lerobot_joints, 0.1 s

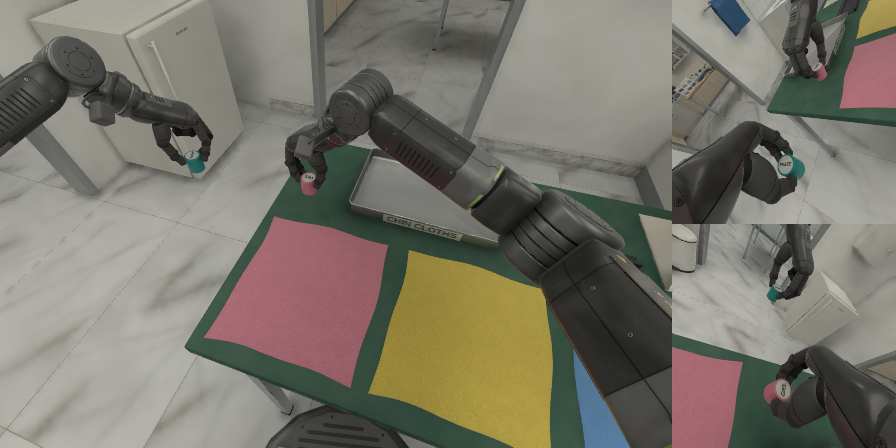R joints 73 5 -64 74 61 -69 4, 542 111 89, 0 0 -100, 55 84 0, 25, tips 15 26 124, 24 66 125, 7 66 125, -10 42 56, -22 42 51. L joints 82 57 -73 71 107 -68 -45, 565 354 108, 0 0 -100, -59 80 0, 24, tips 14 -26 124, 25 -66 126, 6 -65 125, -10 -43 56, -22 -42 51. Torso joints 283. Base. Head 6 49. Camera 95 12 517, 62 6 -78, 10 -100 0
{"right_j1.pos": 73.1, "right_j2.pos": 5.1, "right_j3.pos": -64.2, "right_j4.pos": 74.3, "right_j5.pos": 60.8, "right_j6.pos": -68.9, "right_j7.pos": 4.2, "right_grip.pos": 26, "right_thumb_x.pos": 15.0, "right_thumb_y.pos": 26.1, "right_thumb_z.pos": 124.1, "right_index_x.pos": 23.7, "right_index_y.pos": 66.0, "right_index_z.pos": 125.1, "right_middle_x.pos": 6.6, "right_middle_y.pos": 65.8, "right_middle_z.pos": 125.3, "right_ring_x.pos": -9.7, "right_ring_y.pos": 42.1, "right_ring_z.pos": 56.0, "right_little_x.pos": -21.9, "right_little_y.pos": 42.0, "right_little_z.pos": 51.0, "left_j1.pos": 81.7, "left_j2.pos": 57.5, "left_j3.pos": -73.0, "left_j4.pos": 71.3, "left_j5.pos": 106.8, "left_j6.pos": -67.7, "left_j7.pos": -44.9, "left_grip.pos": 25, "left_thumb_x.pos": 14.4, "left_thumb_y.pos": -26.2, "left_thumb_z.pos": 124.2, "left_index_x.pos": 25.1, "left_index_y.pos": -66.3, "left_index_z.pos": 125.9, "left_middle_x.pos": 5.6, "left_middle_y.pos": -64.9, "left_middle_z.pos": 125.1, "left_ring_x.pos": -9.9, "left_ring_y.pos": -42.8, "left_ring_z.pos": 56.1, "left_little_x.pos": -21.8, "left_little_y.pos": -41.7, "left_little_z.pos": 50.8, "t1.pos": 283.0, "forward.pos": 0.0, "left.pos": 0.0, "turn_left.pos": 0.0, "pan.pos": 5.6, "tilt.pos": 48.7}

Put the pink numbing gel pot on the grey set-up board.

{"right_j1.pos": 72.0, "right_j2.pos": 12.9, "right_j3.pos": -62.8, "right_j4.pos": 84.9, "right_j5.pos": 62.5, "right_j6.pos": -72.0, "right_j7.pos": 6.2, "right_grip.pos": 11, "right_thumb_x.pos": 15.8, "right_thumb_y.pos": 40.0, "right_thumb_z.pos": 120.6, "right_index_x.pos": 22.6, "right_index_y.pos": 59.3, "right_index_z.pos": 123.3, "right_middle_x.pos": 6.3, "right_middle_y.pos": 58.0, "right_middle_z.pos": 122.4, "right_ring_x.pos": -9.8, "right_ring_y.pos": 42.0, "right_ring_z.pos": 56.4, "right_little_x.pos": -21.5, "right_little_y.pos": 41.6, "right_little_z.pos": 51.4, "left_j1.pos": 80.9, "left_j2.pos": 58.5, "left_j3.pos": -73.1, "left_j4.pos": 80.0, "left_j5.pos": 104.9, "left_j6.pos": -65.6, "left_j7.pos": -39.1, "left_grip.pos": 10, "left_thumb_x.pos": 15.9, "left_thumb_y.pos": -40.5, "left_thumb_z.pos": 120.4, "left_index_x.pos": 23.3, "left_index_y.pos": -57.3, "left_index_z.pos": 123.8, "left_middle_x.pos": 6.4, "left_middle_y.pos": -59.5, "left_middle_z.pos": 123.3, "left_ring_x.pos": -10.0, "left_ring_y.pos": -43.0, "left_ring_z.pos": 56.1, "left_little_x.pos": -21.4, "left_little_y.pos": -41.7, "left_little_z.pos": 50.7, "t1.pos": 282.6, "forward.pos": 0.0, "left.pos": -0.1, "turn_left.pos": 0.0, "pan.pos": 5.8, "tilt.pos": 48.6}
